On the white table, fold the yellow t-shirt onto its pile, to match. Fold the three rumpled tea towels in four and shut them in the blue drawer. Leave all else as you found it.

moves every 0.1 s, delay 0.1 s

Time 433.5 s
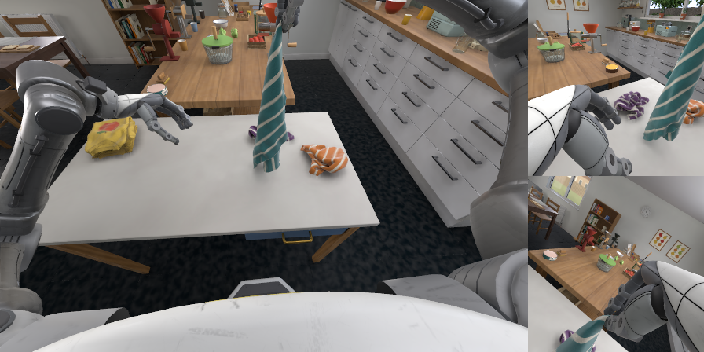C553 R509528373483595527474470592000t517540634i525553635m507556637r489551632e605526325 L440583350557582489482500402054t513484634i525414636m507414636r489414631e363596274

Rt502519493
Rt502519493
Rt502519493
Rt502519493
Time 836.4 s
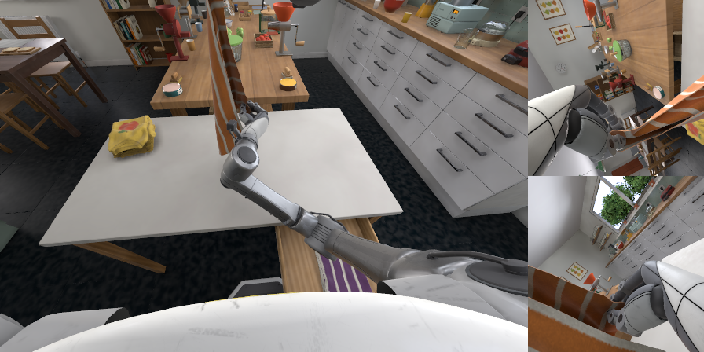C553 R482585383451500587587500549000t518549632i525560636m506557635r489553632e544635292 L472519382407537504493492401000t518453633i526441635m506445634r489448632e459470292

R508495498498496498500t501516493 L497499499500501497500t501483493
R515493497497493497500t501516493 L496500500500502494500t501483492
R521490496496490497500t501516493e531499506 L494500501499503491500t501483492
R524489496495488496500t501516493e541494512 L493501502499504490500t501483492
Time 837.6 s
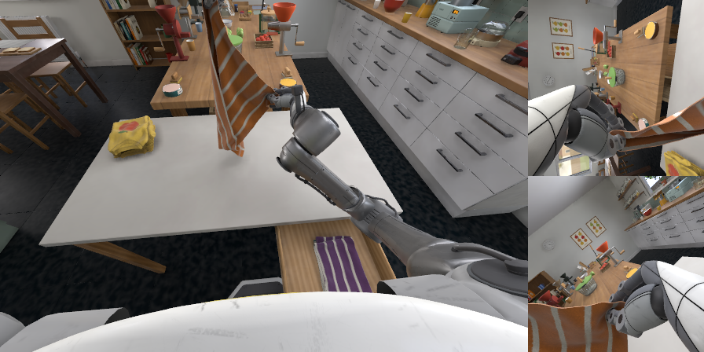C553 R505573378423530556558499581000t519549632i525560636m506557635r489553632e582623304 L468523386430570515473494404000t518453633i526441635m506445634r489448632e435467291

R517482494494492488500t501516493 L496503502498506490500t501483492
R516482493494493488500t501516493 L497503502498506490500t501483492
R515481493494493489500t501516493 L497504502498506490500t501483492
R514481493494493489500t501516493e525463517 L497504503498506490500t501483493
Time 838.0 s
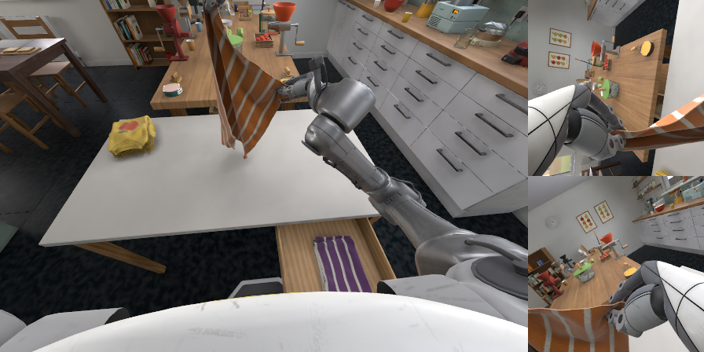C553 R512566375424547544548497587000t519550632i525560636m506557635r489553632e593610311 L467525388442580519464496407000t518453633i526442635m506445634r489448632e425469291

R512481493494492488500t501516493e527458517 L497504503498506491500t501483493
R511481492493492488500t501516493e522459515 L497504503497506491500t501483493
R510481491493493488500t501516493 L497503503497506490500t501483492
R508480491494493488500t501516493 L496503504498506490500t501483492
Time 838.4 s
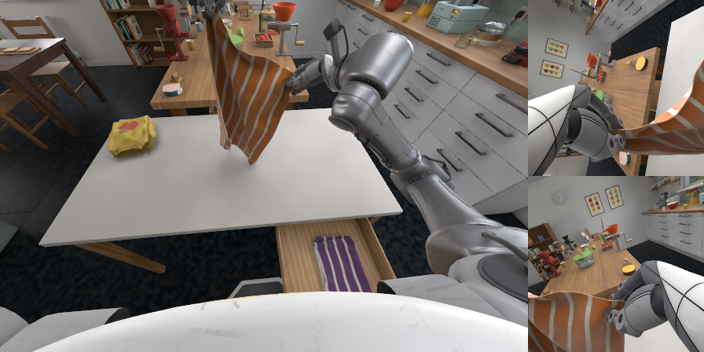C553 R517560371429564530538498592000t519549632i525560636m506557635r489553632e602593318 L467528390455587520455498411000t518453633i526442635m506444634r489448632e416472293

R506481491494494488500t501516493e509462514 L497503504497507491500t501483492
R504480491495495487500t501516493e514454512 L498503505496508492500t501483492
R504480491495496487500t501516493e514446510 L501503506496509492500t501483493
R504479490495497486500t501516493e512444508 L504502507495509493500t501483493
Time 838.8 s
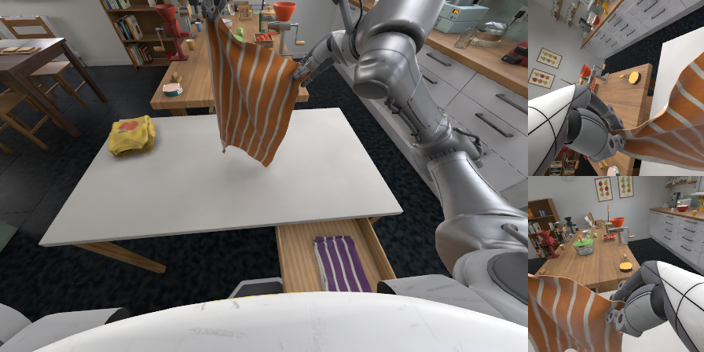C553 R520552367440578520531499595000t519550632i525560636m506557635r489553632e607574323 L467529393469593519445499416000t518453633i526442635m506444634r489448632e410477295

R503478490496498486500t501516493e508443506 L507502507495509493500t501483492
R502478490496498486500t501516493e505445504 L509502508495509493500t501483492
R502479489496497486500t501516493e503448502 L510502509495510493500t501483492e501512512
R502480489496497486500t501516493e500451500 L512502509495510493500t501483492e506518519
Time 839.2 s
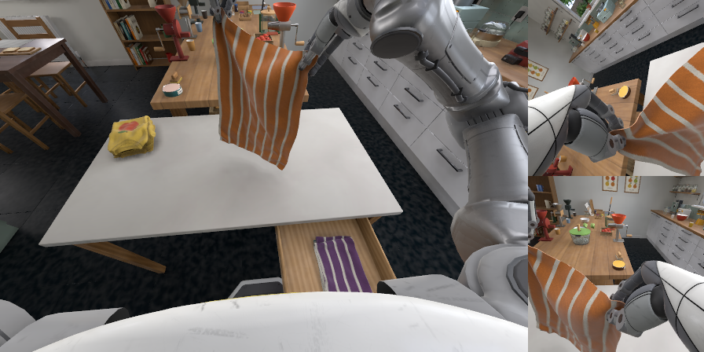C553 R522545363457589513528499596000t519550632i525560636m506557635r489553632e610550324 L472531397481597515434499425000t518453633i526442635m506444634r489448632e410483301

R501482488496497486500t501516493e497454499 L513501510495509494500t501483492
R499484487496498486500t501516493e495455498 L514503511495509494500t501483492
R496485487496500487500t501516493e490457499 L516501512495510494500t501483492
R492486486496501488500t501516493e484460501 L519502512495511495500t501483492
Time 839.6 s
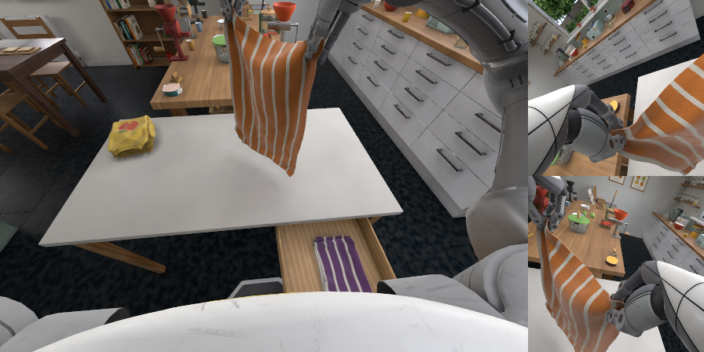C553 R523538358476597507525499597000t519550632i525560636m506557635r489553632e608530323 L479532402491599510424499435000t518453633i526442635m506444634r489448632e414491309

R486488484496502488500t501516493e477461503 L522502513495512496500t501482492
R480490483496503488500t501516493e471460504 L526501513495512496500t501482492
R477491483497503489500t501516493e468464504 L527501513495511497500t501483492
R478493485498502491500t501516493e471467501 L524501511496509497500t501483492
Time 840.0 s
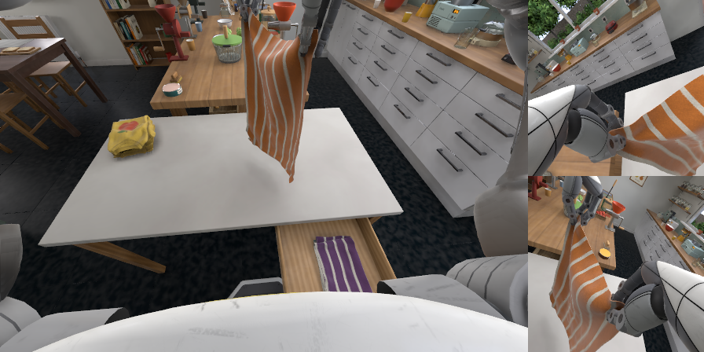C553 R516534352493600502529500596000t519550632i525560636m506557634r489553632e597513324 L490532408498600503413499450000t518453633i526442635m506444635r489448632e431500319

R482495488498501493500t501516493e477474499 L520500508498507498500t501483492
R488496491499501496500t501516493e485482499 L513500504499505499500t501483493e560519506
R494498494t501516493 L506502499t501483493e540513502
R498499497500500500500t501516493 Lt501483493e516506501
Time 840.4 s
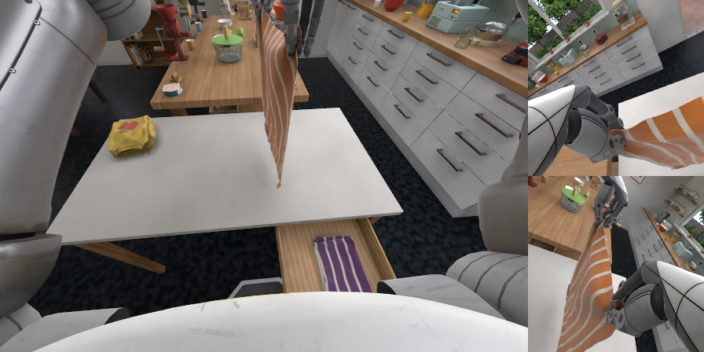C553 R511533348500600500531499595000t519550632i525560636m506557634r489553632e589504324 L496533411501600500410500457000t518453633i526442635m506444635r489448632e452507322

Rt501516493 Lt501483492
Rt501516493 Lt501483492
Rt501516493 Lt501483492
Rt501516493 Lt501483492
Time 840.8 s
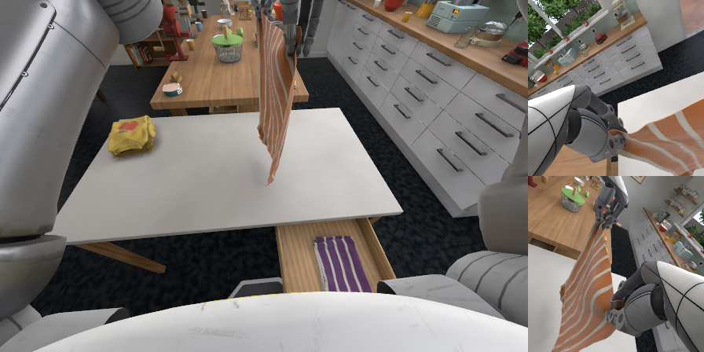C553 R511533348500600500531500595000t519550632i525560636m506557634r489553632e590504324 L496533411500600500410500457000t518453633i526442635m506444635r489448632e453507322

Rt501515493 Lt501483492
Rt501515493 Lt501483492
Rt501516493 Lt501483492
Rt501516493 Lt501483492
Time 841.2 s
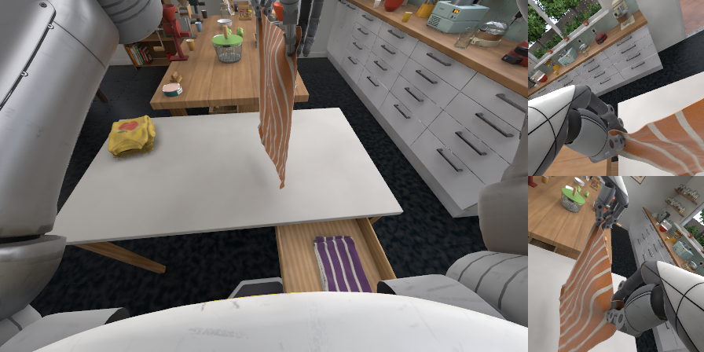C553 R511533348500600500531500595000t519550632i525560636m506557634r489553632e589504324 L496533411500600500410500457000t518453632i526442635m506444635r489448632e452507322

Rt501515493 Lt501483493
Rt501515493 Lt501483493
Rt501516493 Lt501483493
Rt501516493 Lt501483492
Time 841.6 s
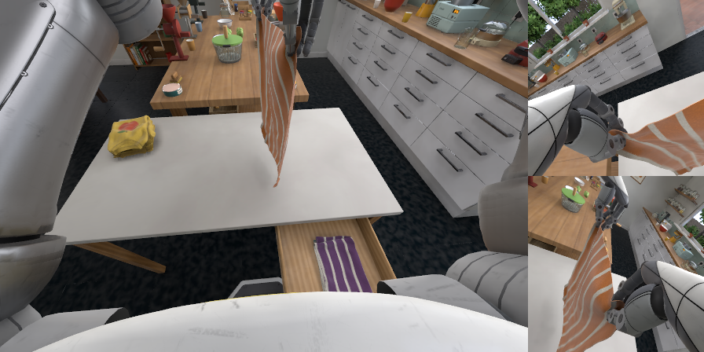C553 R511533348500600500531500595000t519550632i525560636m506557634r489553632e590504324 L496533411500600500410500457000t518453633i526442635m506444635r489448632e452507322

Rt501516493 Lt501483492
Rt501515493 Lt501483492
Rt501515493 Lt501483492
Rt501516493 Lt501483492
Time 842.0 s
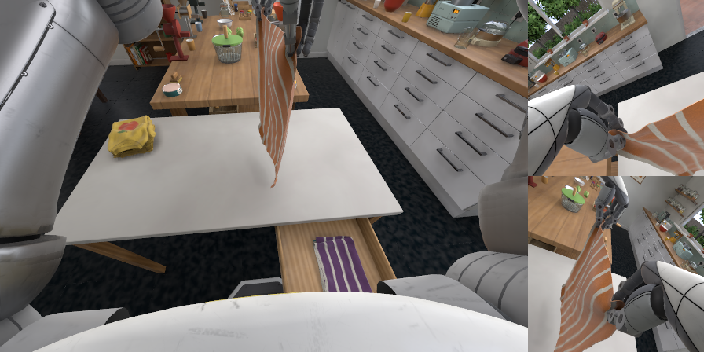C553 R511533348500600500531500595000t519550632i525560636m506557634r489553632e590504324 L496533411500600500410500457000t518453633i526442635m506444635r489448632e452507322

Rt501516493 Lt501483492
Rt501516493 Lt501483492
Rt501515493 Lt501483492
Rt501516493 Lt501483493
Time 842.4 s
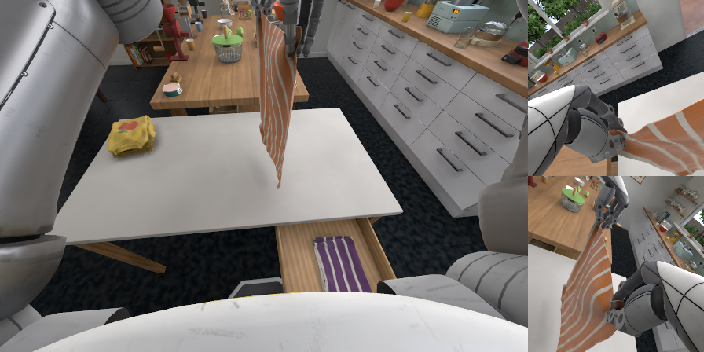C553 R511533348500600500531500595000t519550632i525560636m506557634r489553632e590504324 L496533411500600500410500457000t518453632i526442635m506444635r489448632e452507322

Rt501516493 Lt501483493
Rt501516493 Lt501483493
Rt501516493 Lt501483492
Rt501516493 Lt501483492
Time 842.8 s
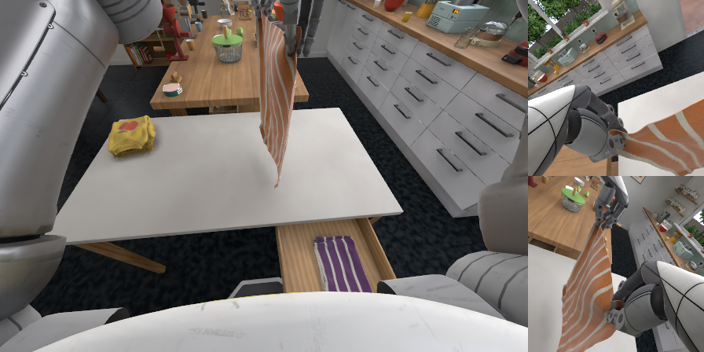C553 R511533348500600500531500595000t519550632i525560636m506557634r489553632e590504324 L496533411500600500410500457000t518453633i526442635m506444635r489448632e452507322

Rt501516493 Lt501483492
Rt501516493 Lt501483492
Rt501516493 Lt501483492
Rt501516493 Lt501483492
Rt501516493 Lt501483492
Rt501516493 Lt501483492
Rt501516493 Lt501483493
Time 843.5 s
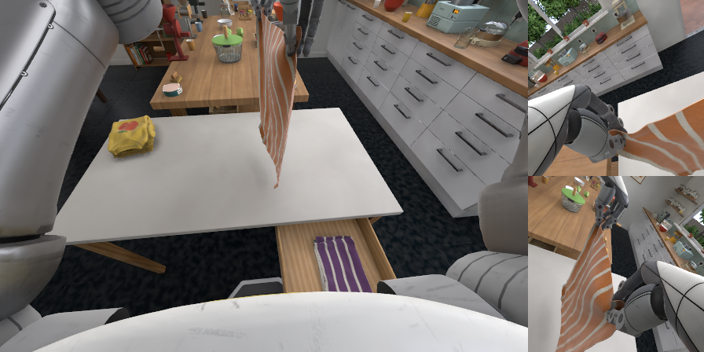C553 R511533348500600500531500595000t519550632i525560636m506557634r489553632e590504324 L496533411500600500410500457000t518453632i526442635m506444635r489448632e452507322

Rt501516493 Lt501483493
Rt501516493 Lt501483493
Rt501516493 Lt501483492
Rt501516493 Lt501483492
Rt501516493 Lt501483492
Rt501516493 Lt501483492
Rt501516493 Lt501483492
R502500498500501499500t501516493e502499499 L502501496500499499500t501483492
R507502498500503498500t501516493e505496496 L507503496500498498500t501483492
R513505499501505497500t501516493e508493492 L513506496500496497500t501483492
R517507499502506497500t501516493e511491489 L516508496501495496500t501483493
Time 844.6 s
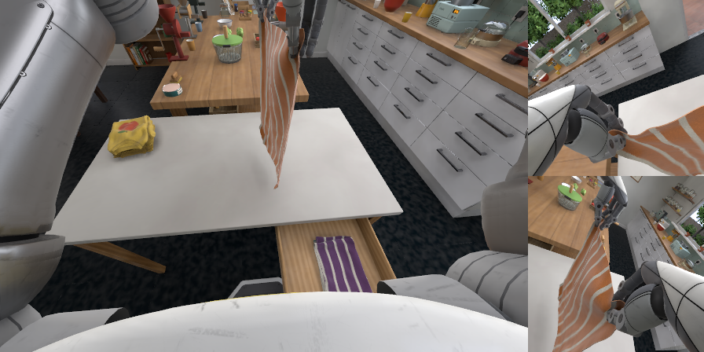C553 R514534348502600500533499594000t519550632i525560636m506557634r489553632e590503322 L499534411502600500411501455000t518453632i526442635m506444635r489448632e451507322

R518508499502507496500t501516493e511488487 L519509497501495495500t501483493
R519508499502508496500t501516493e510487487 L520509497501495495500t501482493
R520508499502508496500t501516493e509489488 L520509498501495495500t501483492
R520508499501507496500t501516493e508490488 L520508499501495495500t501483492
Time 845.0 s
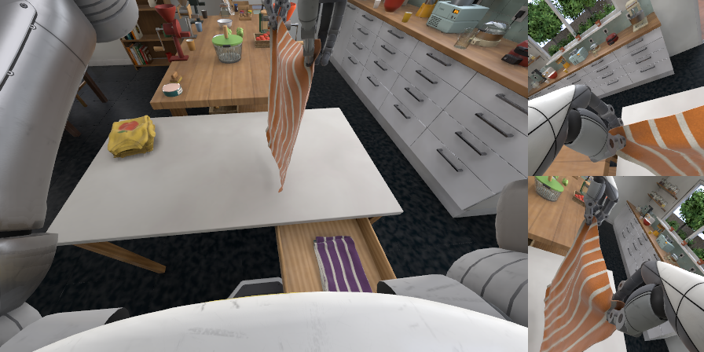C553 R523539349508600503545494589000t519550632i525560636m506557634r489553632e596496315 L509539412508600501415508447000t518452633i526442635m506444635r489448632e444507323

R519508499501507496500t501516493e506490488 L520509499500494496500t501483492
R519508499502507496500t501516493e505490489 L520508499500494496500t501483492
R519508499502507496500t501516493e504490490 L520508499501495495500t501483492
R518508499502507496500t501516493e503490490 L520508498501495495500t501483492
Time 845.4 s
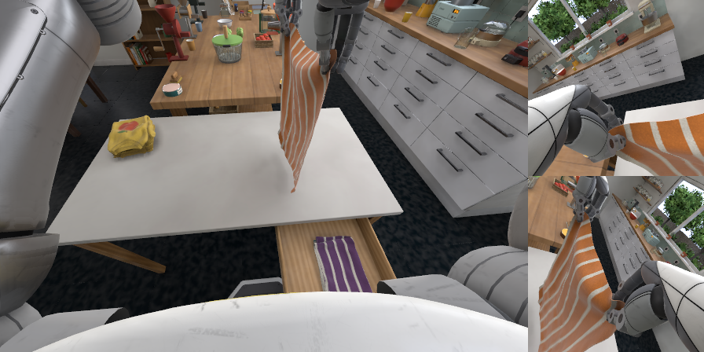C553 R531542349513599504552490585000t519550632i525560636m506556634r489553632e599493311 L517542412513599501420511441000t518453633i526442635m506444635r489448632e445508323

R517507499502507496500t501516493e502491490 L518508499501495496500t501483492
R516507499501507496500t501516493e501491491 L517507499501495496500t501482492
R513505499501505497500t501516493e499492493 L514505499501496496500t501482492
R509503499501504498500t501516493e499495496 L509504498t501482492
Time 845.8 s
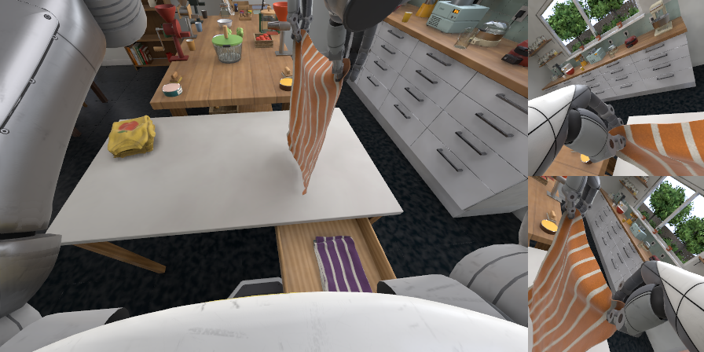C553 R540546349519598504560485579000t519550632i525560636m506556634r489553632e600487305 L526546413519598504426517435000t518453633i526442635m506444635r489448632e447508323

R504501498t501516493e499498499 L504502498501499499500t501482492
R501500498t501516493e499500501 L501500498t501482492
R499499499500500499500t501516493 Lt501482492
Rt501516493 Lt501482492
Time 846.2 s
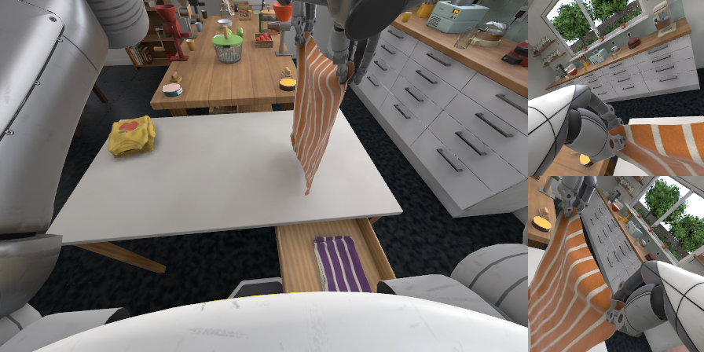C553 R541547349520598504561484577000t519549632i525560636m506556634r489553632e600486304 L528547413520598504426518435000t518453633i526442635m506444635r489448632e448509323

Rt501516493 Lt501482492
R499499498t501516493 Lt501482492
Rt501516493 Lt501482492
Rt501516493 L497499497t501482492
